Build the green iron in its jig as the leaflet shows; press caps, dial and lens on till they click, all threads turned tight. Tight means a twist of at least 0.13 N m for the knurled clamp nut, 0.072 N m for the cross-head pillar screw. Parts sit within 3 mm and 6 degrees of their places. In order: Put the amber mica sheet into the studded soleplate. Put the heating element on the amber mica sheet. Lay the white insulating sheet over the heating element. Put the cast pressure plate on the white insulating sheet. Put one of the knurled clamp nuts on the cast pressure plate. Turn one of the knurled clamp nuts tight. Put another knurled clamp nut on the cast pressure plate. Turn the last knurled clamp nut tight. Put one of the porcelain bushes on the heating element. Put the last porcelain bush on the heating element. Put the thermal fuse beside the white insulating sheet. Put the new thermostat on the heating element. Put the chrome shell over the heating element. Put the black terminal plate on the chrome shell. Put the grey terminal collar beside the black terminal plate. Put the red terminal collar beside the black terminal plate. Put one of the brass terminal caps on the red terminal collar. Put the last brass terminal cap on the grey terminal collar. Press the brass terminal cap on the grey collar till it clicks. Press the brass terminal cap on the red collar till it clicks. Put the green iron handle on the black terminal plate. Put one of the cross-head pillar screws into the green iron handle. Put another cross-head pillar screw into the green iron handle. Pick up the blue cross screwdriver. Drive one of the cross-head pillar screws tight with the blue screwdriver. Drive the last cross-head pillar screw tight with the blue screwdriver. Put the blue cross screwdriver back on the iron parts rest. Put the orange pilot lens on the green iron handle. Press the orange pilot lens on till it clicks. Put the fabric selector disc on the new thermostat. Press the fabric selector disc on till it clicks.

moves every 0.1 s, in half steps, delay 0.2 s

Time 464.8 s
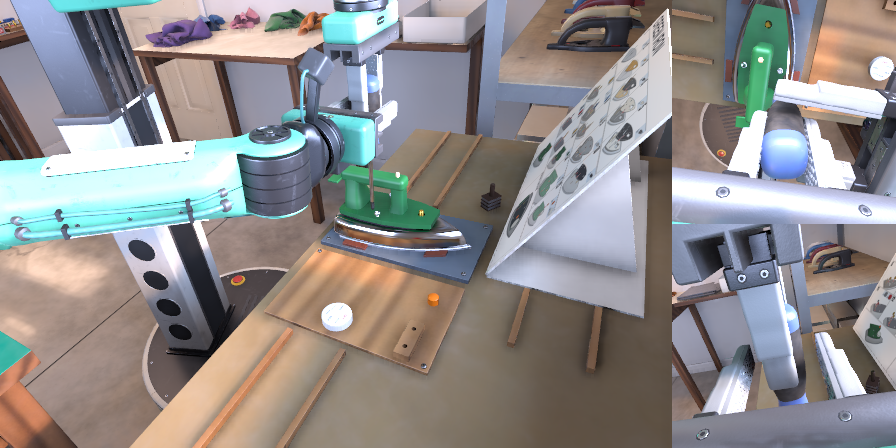C536 R508559391549506587587501450052e389545330 L507563388500600499450499413029e520504481

R455496429497500501500
R450498419487500506500
R448500410472500515500
R449502416467500519500 L501498503500478500500
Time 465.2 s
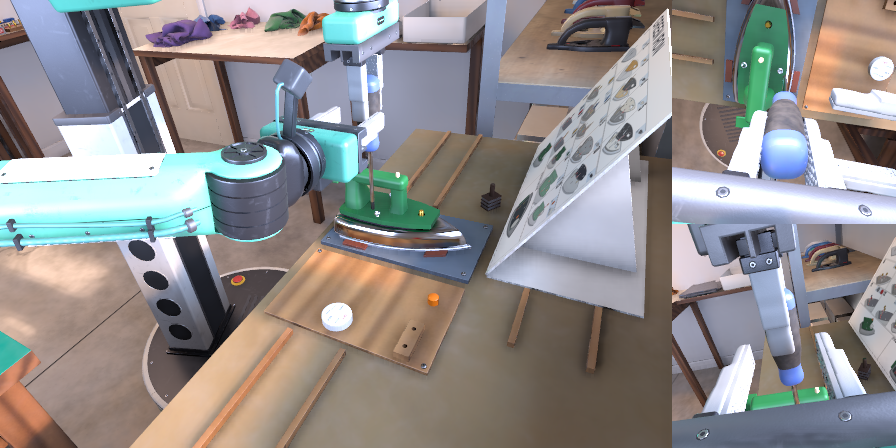C536 R501559380550507587587501450052e382540328 L507563388499600499450499413029e520504481

R457502430470500517500 L501498503501442498500
R470502457481500512500 L501500503501414498500
L501498503500404500500
R496498500497498501500 L502498504500402500500
